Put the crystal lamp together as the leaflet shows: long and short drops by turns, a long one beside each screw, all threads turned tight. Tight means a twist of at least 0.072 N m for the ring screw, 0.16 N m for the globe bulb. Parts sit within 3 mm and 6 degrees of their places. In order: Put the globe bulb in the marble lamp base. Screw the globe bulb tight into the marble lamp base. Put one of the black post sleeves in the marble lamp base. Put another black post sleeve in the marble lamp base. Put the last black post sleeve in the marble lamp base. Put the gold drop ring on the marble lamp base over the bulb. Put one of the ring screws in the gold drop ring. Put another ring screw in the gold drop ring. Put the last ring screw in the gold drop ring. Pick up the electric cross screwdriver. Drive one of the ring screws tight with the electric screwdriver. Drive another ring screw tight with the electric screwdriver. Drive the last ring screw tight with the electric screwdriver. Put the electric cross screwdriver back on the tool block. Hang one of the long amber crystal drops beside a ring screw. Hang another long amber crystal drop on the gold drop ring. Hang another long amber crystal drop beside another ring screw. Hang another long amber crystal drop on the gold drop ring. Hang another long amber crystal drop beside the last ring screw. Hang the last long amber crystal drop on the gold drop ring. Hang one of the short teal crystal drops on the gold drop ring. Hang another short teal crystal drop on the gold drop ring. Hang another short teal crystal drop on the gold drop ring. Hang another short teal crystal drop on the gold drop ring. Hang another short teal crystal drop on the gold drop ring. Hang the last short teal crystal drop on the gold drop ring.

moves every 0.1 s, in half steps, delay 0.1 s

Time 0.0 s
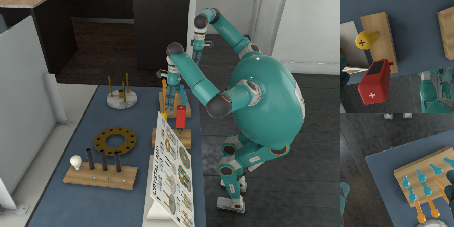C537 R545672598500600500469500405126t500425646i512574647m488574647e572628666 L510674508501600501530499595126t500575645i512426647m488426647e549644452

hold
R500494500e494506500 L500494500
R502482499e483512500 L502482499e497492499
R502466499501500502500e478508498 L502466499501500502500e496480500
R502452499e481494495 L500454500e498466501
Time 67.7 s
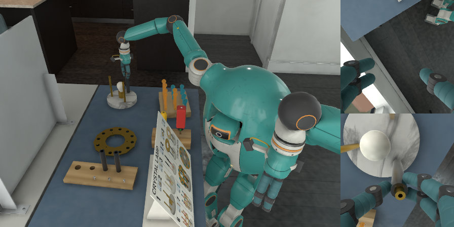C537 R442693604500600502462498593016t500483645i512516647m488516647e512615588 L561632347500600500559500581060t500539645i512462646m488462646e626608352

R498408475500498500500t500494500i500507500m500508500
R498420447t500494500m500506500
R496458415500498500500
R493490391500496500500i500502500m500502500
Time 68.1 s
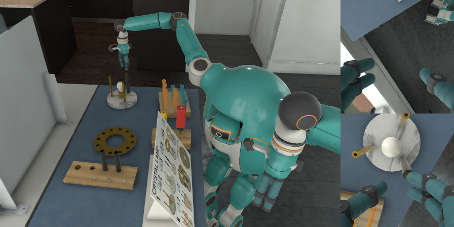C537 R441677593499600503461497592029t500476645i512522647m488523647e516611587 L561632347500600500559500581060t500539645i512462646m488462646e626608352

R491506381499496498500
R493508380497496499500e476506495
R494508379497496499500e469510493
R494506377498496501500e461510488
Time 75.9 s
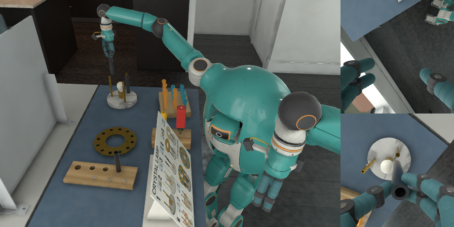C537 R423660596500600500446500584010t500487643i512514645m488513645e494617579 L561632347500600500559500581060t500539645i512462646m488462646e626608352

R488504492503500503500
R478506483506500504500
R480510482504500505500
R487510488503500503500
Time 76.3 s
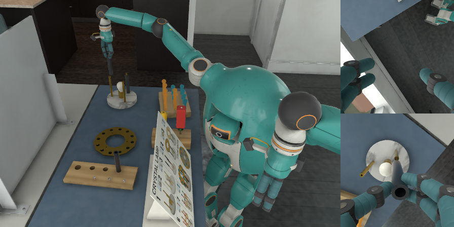C537 R420661593498600503446497584010t500487643i512514645m488513645e493617578 L561632347500600500559500581060t500539645i512462646m488462646e626608352

R494506496
R497502499
hold
hold
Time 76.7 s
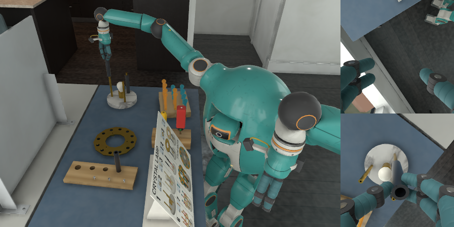C537 R418663593497600504446495584010t500487643i512514645m488513645e492617578 L561632347500600500559500581060t500539645i512462646m488462646e626608352

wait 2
R502502499
hold
R500504500
R500506500
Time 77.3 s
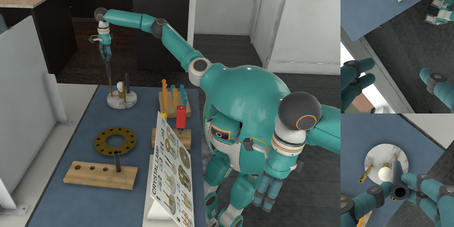C537 R419663593497600504446495584010t500487643i512514645m488513645e492617578 L561632347500600500559500581060t500539645i512462646m488462646e626608352

R500506500
hold
hold
hold
R500526500t500515493i500486494m500488496
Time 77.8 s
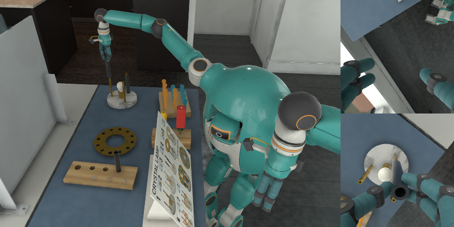C537 R419664593497600504446495584010t500487643i512514645m488513645e493617578 L561632347500600500559500581060t500539645i512462646m488462646e626608352

R501554502t500511496i500489496m500492498
R501578502t500508497i500491497m500494498
R500590500t500506498i500493497m500495498
R502596499t500505499i500494498m500496499
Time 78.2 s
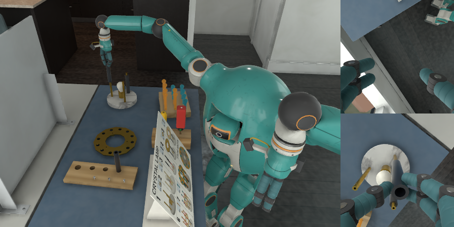C537 R419677593497600504446495584011t500486644i512514645m488514645e493618579 L561632347500600500559500581060t500539645i512462646m488462646e626608352

R503594501t500504499i500495498m500497499
R501576502
R500554500m500498499
R502528499t500503499i500496499
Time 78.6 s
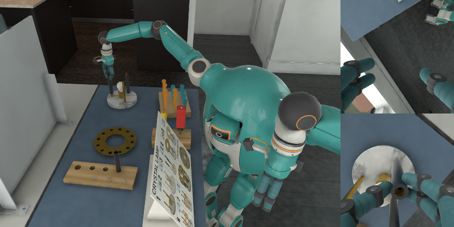C537 R419696593497600504446495584012t500485644i512514645m488514646e491620578 L561632347500600500559500581060t500539645i512462646m488462646e626608352

hold
hold
R500500500t500502500i500496499m500498500
Ri500497499
Rt500501500i500499500m500499500
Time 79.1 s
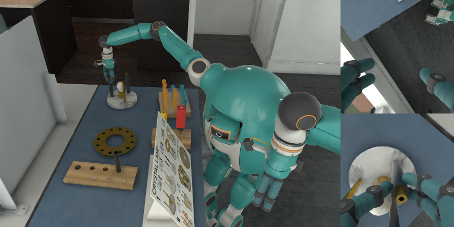C537 R419698593497600504446495584013t500485645i512515646m488515646e491620578 L561632347500600500559500581060t500539645i512462646m488462646e626608352

R500498500t500499500i500501500m500501500
Rt500498500i500502500m500502500
R500490500t500496500i500503500m500504500
R500452500t500496500i500504500m500505500
R500416496t500494500i500506500m500506500
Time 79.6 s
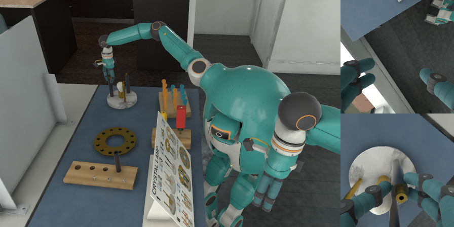C537 R419696593497600504446495584018t500482645i512518646m488518646e492619578 L561632347500600500559500581060t500539645i512462646m488462646e626608352

R506408472t500495500
R511422442500498500500t500496500e524488512
R517458409499494498500
R522492388497494499500
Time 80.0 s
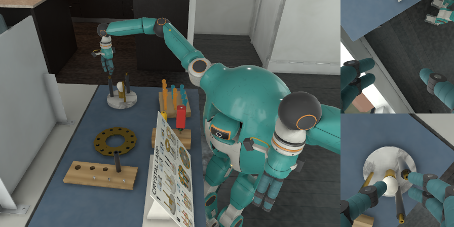C537 R421678584497600504445495584029t500477645i512523646m488523646e497616581 L561632347500600500559500581060t500539645i512462646m488462646e626608352

R525506380499494498500
R524506378497494499500m500501500
R523508376497494499500
R524508378497494499500
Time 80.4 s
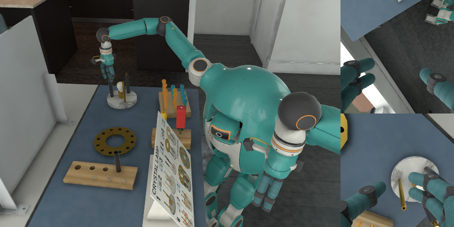C537 R426679557497600503441496581030t500476645i512523646m488523646e497615580 L561632347500600500559500581060t500539645i512462646m488462646e626608352

R524508378497494499500
R525508376497492499500
R526506377499492498500
R525506380499494498500
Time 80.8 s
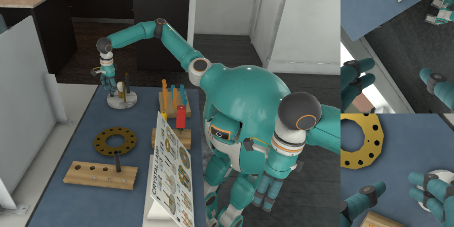C537 R432680530498600502437497578030t500476645i512523646m488524646e488618575 L561632347500600500559500581060t500539645i512462646m488462646e626608352

R524506378497494499500
R525506376497494499500
R525508380497494499500e442520437
R526508377497494499500
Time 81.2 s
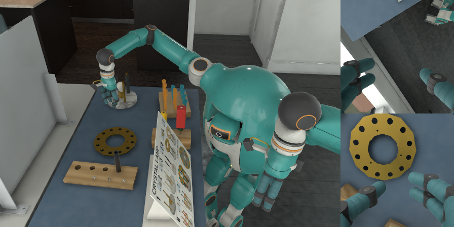C537 R437682504498600502434498575030t500476645i512523646m488524646e475624564 L561632347500600500559500581060t500539645i512462646m488462646e626608352

R525506376497494499500
R525508380499494498500
R524506378499494498500
R526506377497494499500
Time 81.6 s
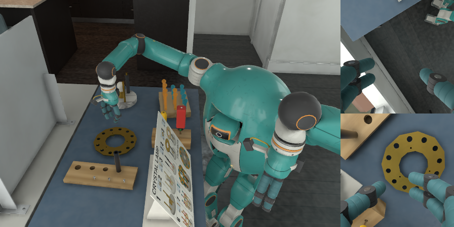C537 R442683477499600501430499571030t500476645i512523646m488524646e464629544 L561632347500600500559500581060t500539645i512462646m488462646e626608352

R527510379498492501500
R524518389498492501500e479514399
R516540422
R509558458
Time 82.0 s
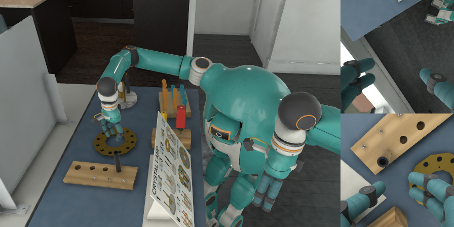C537 R448687452500600500426500568030t500476645i512523646m488524646e459633523 L561632347500600500559500581060t500539645i512462646m488462646e627608352

R504542488
R501514497
hold
hold
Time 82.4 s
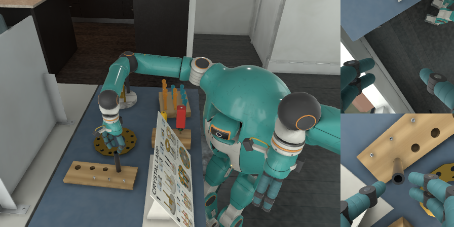C537 R448694448500600500427500568030t500476645i512523646m488524646e458636522 L561631347500600500559500581060t500539645i512462646m488462646e626608352

R501528502
R503552501
R503550501
R501530502500498500500
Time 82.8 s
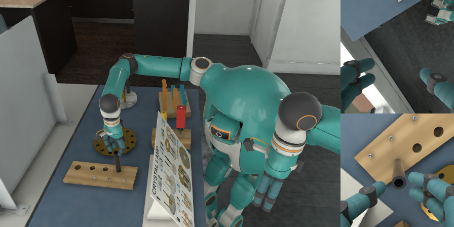C537 R449701448500600500427500568030t500476645i512523646m488524646e458639522 L561632347500600500559500581060t500539645i512462646m488462646e626608352

R500516500
hold
R500500500
hold
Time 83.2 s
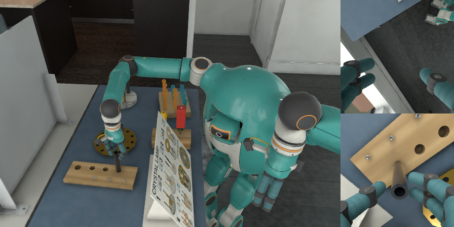C537 R449704448500600500426500567030t500476645i512523646m488524646e458640522 L561632347500600500559500581060t500539645i512462646m488462646e627608352

Rt500503500i500497500m500496500
Rt500510500i500490500m500489500
Rt500505499i500496499m500496499
Rt500501500i500498500m500498500
Rt500503500i500496500m500496500
Rt500503501i500497501m500497501
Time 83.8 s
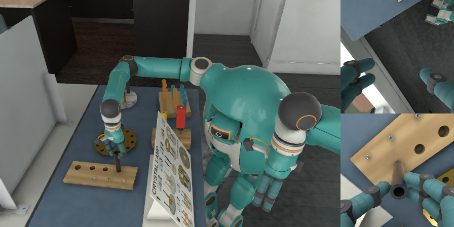C537 R449704448500600500426500567018t500482645i512517646m488517646e458640522 L561632347500600500559500581060t500539645i512462646m488462646e626608352

Ri500496501m500496501
Rt500503499i500497499m500498499
Rt500511495i500490496m500491496
Rt500518491i500485493m500486494
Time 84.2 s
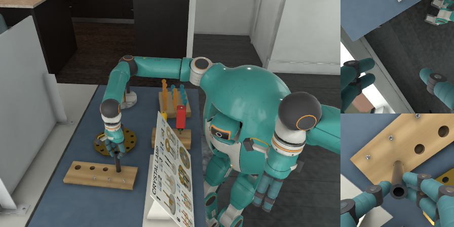C537 R449703448500600500426500567013t500485645i512515647m488514646e458640522 L561632347500600500559500581060t500539645i512462646m488462646e626608352

Rt500514494i500489496m500490496
R500492500t500512495
R501478502t500512495
R499448509500502500500
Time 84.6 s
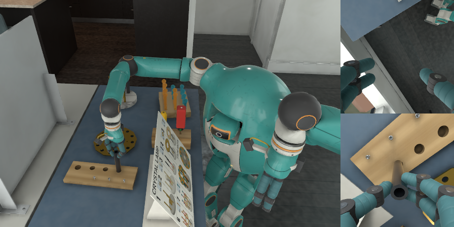C537 R449702449500600500426500567011t500486644i512514646m488513646e458640522 L561632347500600500559500581060t500539645i512462646m488462646e626608352

R499424524
R497428562500504500500t500514494i500488495m500489496e511458560
R497448594499508498500t500516493i500487494m500487495e520460587
R496460612499510498500t500518492i500485494m500486495
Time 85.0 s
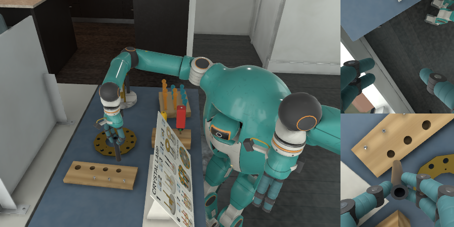C537 R448687461500600500429500570010t500486644i512513646m488513646e460631535 L561632347500600500559500581060t500539645i512462646m488462646e626608352

R494464614502508499500
R494468614502508499500t500517492
R496466614500508500500i500486494m500486494
R497466616502508499500
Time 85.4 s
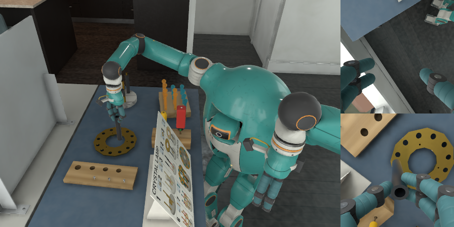C537 R447680486499600500433500574010t500486644i512513646m488513646e471625557 L561632347500600500559500581060t500539645i512462646m488462646e627608352

R495464616502508499500t500515493m500487494
R496466614502508499500
R496466614502510499500
R494466614502510499500
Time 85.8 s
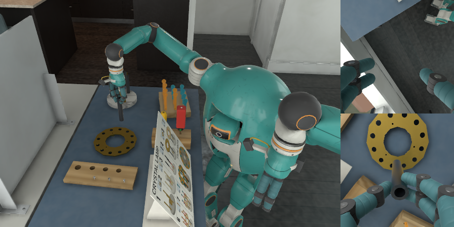C537 R447672512500600500438500579010t500486644i512513646m488513646e487618574 L561632347500600500559500581060t500539645i512462646m488462646e627608352

R494466614500508500500
R495466616500508500500e571488542
R495466616502510499500
R496466614502510499500
